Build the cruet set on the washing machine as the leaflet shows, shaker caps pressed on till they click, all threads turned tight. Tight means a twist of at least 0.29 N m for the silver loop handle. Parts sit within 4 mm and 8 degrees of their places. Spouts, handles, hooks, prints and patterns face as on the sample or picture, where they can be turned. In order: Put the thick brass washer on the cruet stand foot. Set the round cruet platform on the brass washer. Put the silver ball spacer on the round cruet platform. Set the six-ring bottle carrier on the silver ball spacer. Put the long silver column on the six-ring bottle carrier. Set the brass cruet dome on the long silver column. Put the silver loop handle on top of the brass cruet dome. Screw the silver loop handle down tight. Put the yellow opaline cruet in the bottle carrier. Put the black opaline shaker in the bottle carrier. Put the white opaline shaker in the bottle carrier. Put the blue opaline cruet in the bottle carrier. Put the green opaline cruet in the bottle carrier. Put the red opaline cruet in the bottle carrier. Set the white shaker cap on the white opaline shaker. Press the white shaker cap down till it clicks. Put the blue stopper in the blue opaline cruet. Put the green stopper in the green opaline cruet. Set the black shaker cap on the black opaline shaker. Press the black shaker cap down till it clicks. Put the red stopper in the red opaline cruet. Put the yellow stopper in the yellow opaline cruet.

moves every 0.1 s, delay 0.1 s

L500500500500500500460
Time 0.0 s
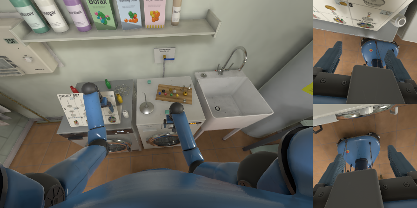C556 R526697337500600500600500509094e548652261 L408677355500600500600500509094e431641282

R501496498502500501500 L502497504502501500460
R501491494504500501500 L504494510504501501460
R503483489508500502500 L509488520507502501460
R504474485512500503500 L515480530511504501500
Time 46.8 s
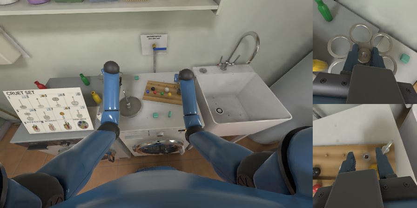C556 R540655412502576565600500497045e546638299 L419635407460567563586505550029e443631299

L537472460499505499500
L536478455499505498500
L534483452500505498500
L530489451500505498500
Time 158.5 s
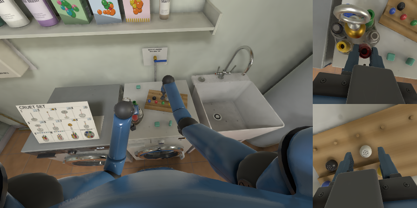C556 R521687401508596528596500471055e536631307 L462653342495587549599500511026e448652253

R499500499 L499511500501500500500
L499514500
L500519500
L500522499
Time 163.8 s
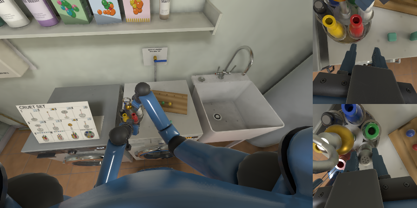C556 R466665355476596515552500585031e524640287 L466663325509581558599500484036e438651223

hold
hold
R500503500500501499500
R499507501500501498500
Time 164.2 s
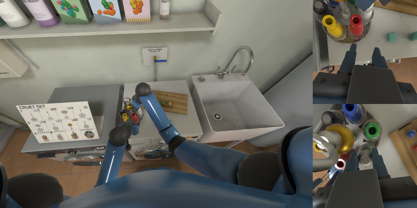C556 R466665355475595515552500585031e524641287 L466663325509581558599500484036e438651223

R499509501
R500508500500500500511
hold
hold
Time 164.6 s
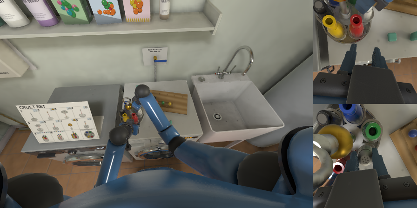C556 R466669355476596515553499585031e525641286 L466663325509581558599500484036e438651223

hold
hold
hold
R500499500
R499494501
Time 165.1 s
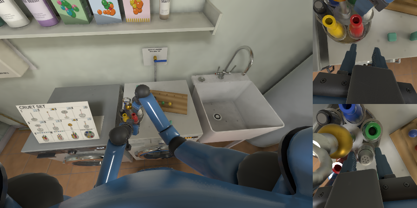C556 R466669355476596515553499585042e525641286 L466663325509581558599500484036e438651223

R497487502
R497485501
R498488501
R498493501
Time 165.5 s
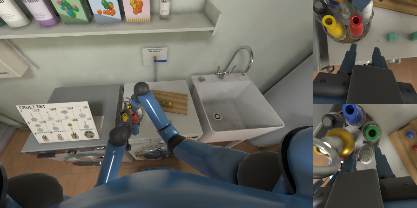C556 R465664356476596515553500585042e523640288 L466663325509581558599500484036e438651223

hold
hold
R500500499500500500460
R500500500500500500460
R500500500500500500460
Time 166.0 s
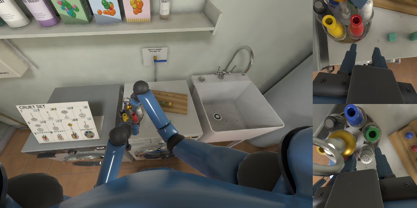C556 R465663356476596515553499585042e523639288 L466663325509581558599500484036e438651223

R500499500500500500466
hold
hold
R501501500
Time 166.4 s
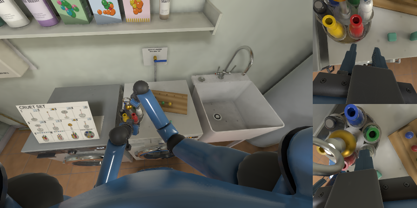C556 R465663356476596515553500585000e522639288 L466663325509581558599500484036e438651223

R500505500
R500510500
R499513500
R498515500
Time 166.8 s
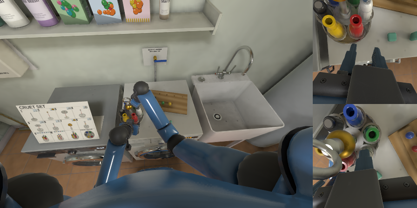C556 R465664356476596515553500585000e523640288 L466663325509581558599500484036e438651223

R498518500
R498522500
hold
hold
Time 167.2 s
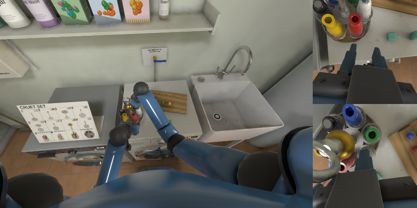C555 R464665358475595516553499585000e522639290 L465663326509581558599500484036e437651224

R499519500
R499514499
R499507499
R500501499
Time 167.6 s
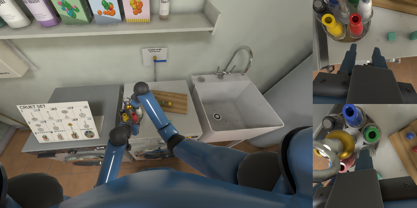C555 R464665357475596516553500585000e522640289 L466663325509581558599500484036e437651224

R500497498
R500494498
hold
R500496499
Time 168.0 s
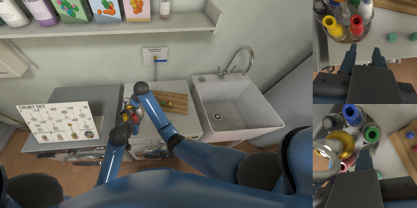C556 R465664356476596515553500585000e523639288 L466663325509581558599500484036e438651222

hold
hold
hold
hold
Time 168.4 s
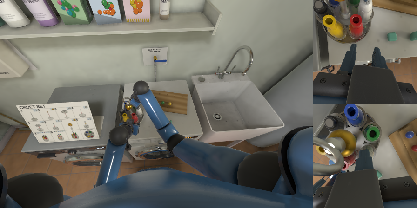C556 R465663356476596515553500585000e523639289 L466663325509581558599500484036e438651223

hold
R501500500
hold
hold
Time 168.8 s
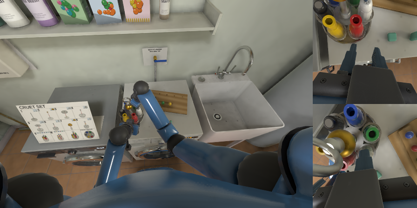C556 R465663356476596515553499585000e523639288 L466663325509581558599500484036e438651223

hold
R499505500499500500500
R499511500
R499513500
R499516500
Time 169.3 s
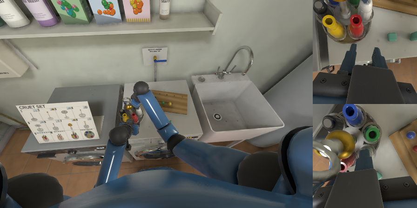C556 R465665356476596515553500585000e523639288 L466663325509581558599500484036e438651223

R498522500499499499500
R498526500
hold
hold
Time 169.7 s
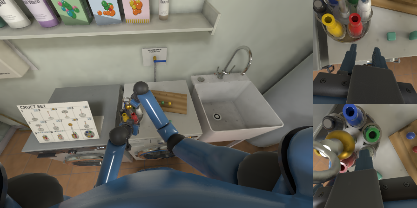C555 R464665358475596515552500585000e522639291 L465663326509581558599500484036e437651225

R498522500
R499517500
R499509500
R500502499
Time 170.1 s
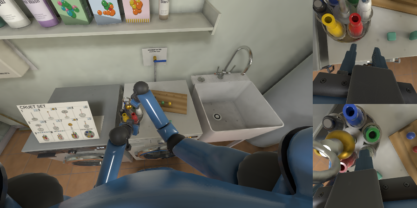C555 R464665358475596515552500585000e522639290 L466663325509581558599500484036e437651224

R500498499
R500495499
R500494499
hold
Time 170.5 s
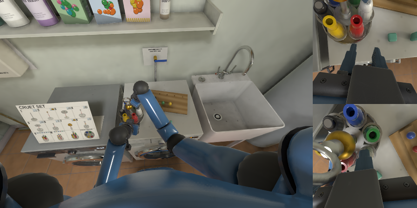C556 R465664356476596514552501585000e523639288 L466663325509581558599500484036e438651222

hold
hold
R505501505500500500540
R512501511500499501540
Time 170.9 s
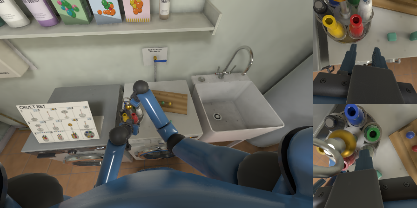C556 R465663356476596514552500585000e522639289 L466663325509581558599500484036e438651223

R521502519500497502540
R529505526500496502540 L501500501500500500511
R536509531501496502532 L505499507
R541514532501496503500 L510497514
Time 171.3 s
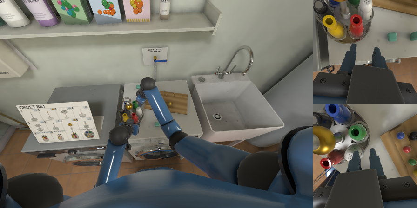C556 R473664364474596513549501587029e526638293 L466663325509581558599500484036e438651223

R544519531502496504500 L517493525
R545522529502497503500 L524490536
R544522524502497503500 L530489544500501501500
R541519520503498503500 L532491549
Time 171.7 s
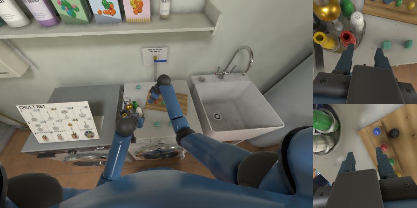C556 R492672378468594513543502590047e536638297 L473660336509581558599500485047e443653237

R535516515503499503500 L529497553
R528513511502499502500 L523506554
R520509507502499501500 L514517554
R512505504 L505527552
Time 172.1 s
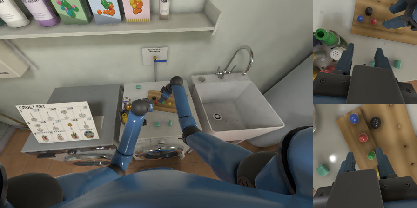C556 R508680385463592516541501591047e542639298 L485660359509581558599501484047e452650260

R505503501 L498532548
R501500500 L494533544
L493529536
L493524527
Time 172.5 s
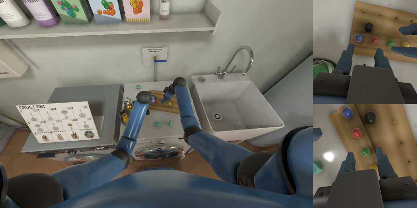C556 R511681386463591517540500591047e544639298 L486672381509581558599501484047e456645274

L493518518501499499500
L495512510
L496506504
L498501501
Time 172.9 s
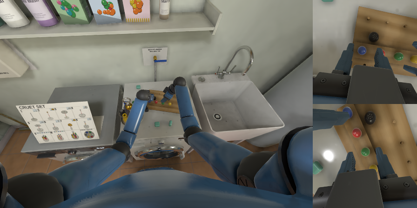C556 R511681386463592517541500591047e544639298 L483681390509581558599500484047e456643279

hold
R500500500
L500502500
L500508501
L500515503
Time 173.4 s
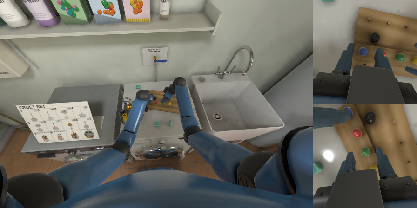C556 R511681386463592517541500591047e544639298 L483681390509581558599500484047e455643280

L501521504
L501524504499500500500
L501520502
L500513502500500500460
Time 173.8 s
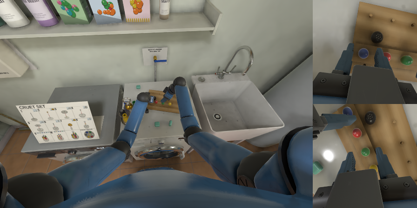C556 R511681386463592517541500591047e544639298 L483690392509581558599500484047e456642281

L500506501500500500460
L500501500500500500460
L500499499
hold
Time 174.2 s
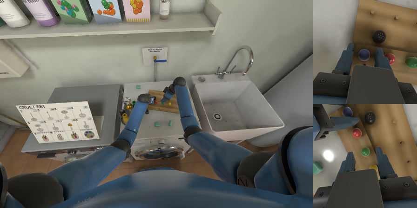C556 R511681386463592517541500591047e544639298 L483694393509581558599500484047e456642282

L500500500500500500464
L500500500
hold
L500498500
L500492500
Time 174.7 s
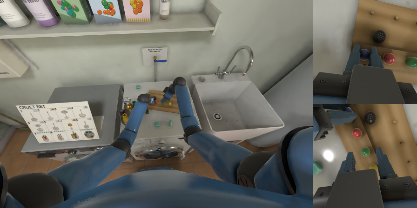C556 R511681386463591517541500591047e544639298 L483694392509581558599500484023e456642282

L500483500
L497473502499501500500
L494464505498501500500
L491453507497502499500
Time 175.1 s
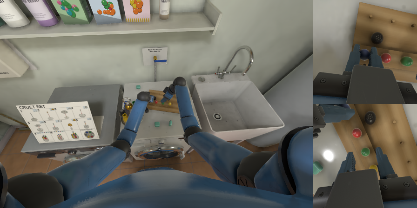C556 R511681386463591517541500591047e544639298 L483687393509582557599500484023e456642282

L489446505496504499500
L487441502496505500500
L485441497496507500500
L482443491495510500500
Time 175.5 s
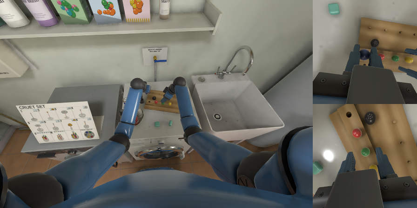C556 R511681386463591516541500591047e544639298 L478664395513584552598498479023e454638289

L478449485495514501500
L473465478496521502500
L468484473496526501500
L465502471497530500500
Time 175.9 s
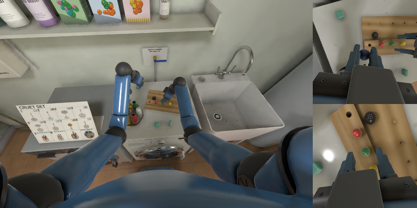C556 R511681386463591517541500591047e544639298 L469643388522587543591498458023e449634296

L466515470500532499500
L469520470503531496500
L473519471504528495500
L479516475505523495500
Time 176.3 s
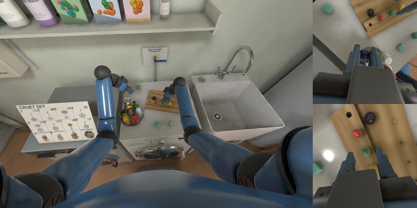C556 R511681386463591516541500591047e544639298 L455647375541587528562496422023e438637291

L485514480505518496500
L491512487504512497500
L495511493502506498500
L498506497501502499500
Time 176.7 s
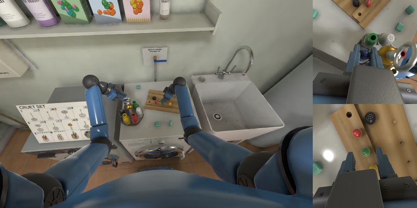C556 R511681386463591517541500591047e544639298 L447653366554582521537499407023e433641284

hold
hold
L500503500
L500507499
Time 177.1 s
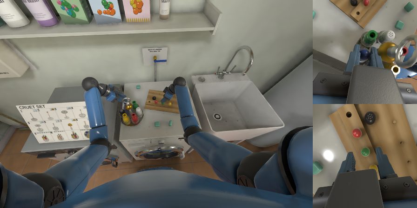C556 R511681386463592517541500591047e544639298 L447655366555581521536500407023e433641283

L500508499
L500507500
L500507500
L500506500500500500511
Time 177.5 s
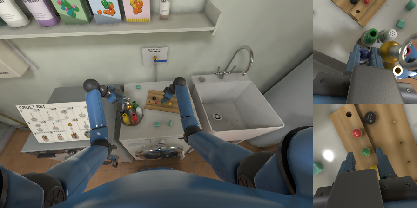C556 R511681386463592517541500591047e544639298 L447658366555581521536500407023e433642282

L500504500
hold
hold
hold
